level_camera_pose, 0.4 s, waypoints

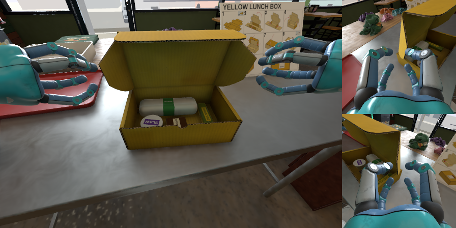R 204 113 275, -69 23 69, 67 56 49, 40, tips 0 -27 123, 27 0 123, 0 26 123, -26 0 123. L -171 116 248, 55 30 78, 75 -58 -31, 40, tips 0 27 123, 26 0 123, 0 -26 123, -27 0 123. Base. Head 0 42. Camera 289, 0 67 74, 100 0 0
R551528319431523569567556549040t500500500i500500500m500500500r500500500 L457529312555530578575442469040t500500500i500500500m500500500r500500500 B500500500 E500500

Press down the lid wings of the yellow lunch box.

L459529310554525580577446465039r501500500
